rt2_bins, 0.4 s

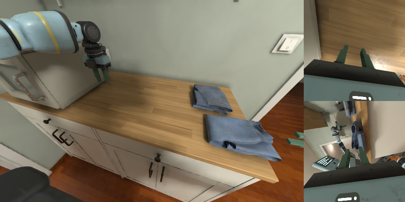R 540 -394 929, 2 100 -8, 0 -8 -100, 26. L 606 405 999, 0 1 -100, -1 -100 -1, 39. Base. Camera 220 25 1246, 75 22 -63, 29 -96 0

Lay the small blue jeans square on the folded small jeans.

0 128 128 129 126 127 126 101 128 128 128 128 128 128 165 128 128 128
